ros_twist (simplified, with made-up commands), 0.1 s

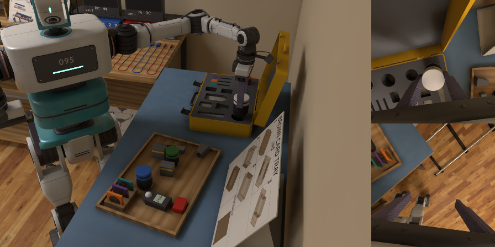R 372 -236 219, 0 0 -100, 0 -100 0, 128. L 346 581 141, 0 0 -100, 69 -73 0, 58. Base. Camera 1299 -187 934, -70 38 -60, 48 88 0

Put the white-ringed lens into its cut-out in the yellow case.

right_twist: {linear: {x: 0.000, y: 0.000, z: 0.000}, angular: {x: 0.00, y: 0.00, z: 0.00}}
right_gripper: {position: 0.128}
left_twist: {linear: {x: -0.004, y: -0.010, z: -0.070}, angular: {x: 0.00, y: 0.00, z: 0.00}}
left_gripper: {position: 0.048}
cmd_vel: {linear: {x: 0.000, y: 0.000}, angular: {z: 0.00}}
